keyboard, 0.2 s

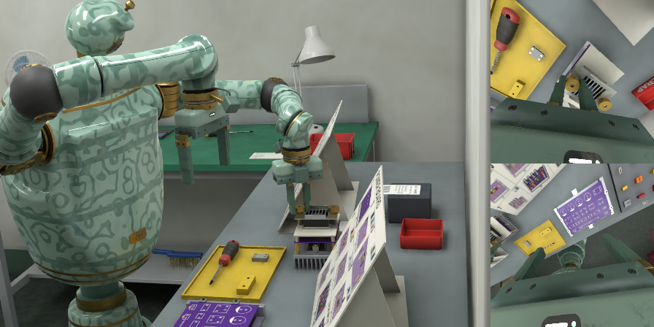R -107 409 1357, 0 100 0, -54 0 -84, 110. L 79 626 1689, -1 100 1, 98 0 21, 24. Base. Camera 754, -2 29 96, 100 8 0

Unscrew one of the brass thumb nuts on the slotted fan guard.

L> q26 l1 x24
